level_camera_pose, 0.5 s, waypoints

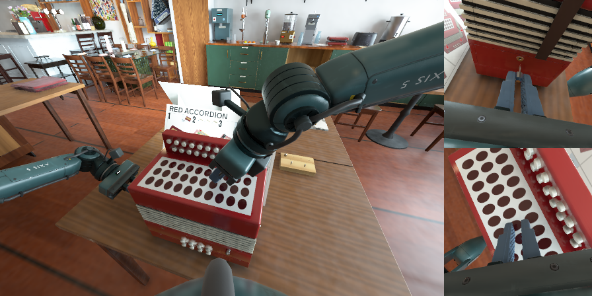R -8 255 239, -43 87 25, 52 1 86, 12. L -232 435 317, 83 50 -25, -29 0 -96, 11. Base. Head -1 38. Camera 520, 0 62 79, 100 0 0
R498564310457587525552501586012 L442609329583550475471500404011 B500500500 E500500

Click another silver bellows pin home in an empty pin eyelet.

L444609329583550475471500404000
